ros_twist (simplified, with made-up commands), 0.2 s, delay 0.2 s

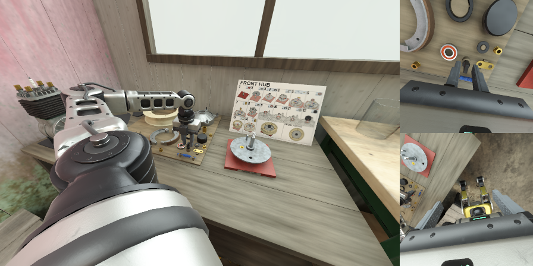R 340 25 488, 0 0 -100, 0 -100 0, 110. L 283 522 57, 0 0 -100, 67 -75 0, 26. Base. Head 60 35. Camera 85 76 447, 42 71 -57, 86 -51 0

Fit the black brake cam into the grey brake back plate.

right_twist: {linear: {x: 0.000, y: 0.000, z: 0.000}, angular: {x: 0.00, y: 0.00, z: 0.00}}
right_gripper: {position: 0.110}
left_twist: {linear: {x: 0.001, y: 0.000, z: -0.002}, angular: {x: 0.00, y: 0.00, z: 0.00}}
left_gripper: {position: 0.000}
cmd_vel: {linear: {x: 0.000, y: 0.000}, angular: {z: 0.00}}
head: {pan: 0.00, tilt: 0.00}
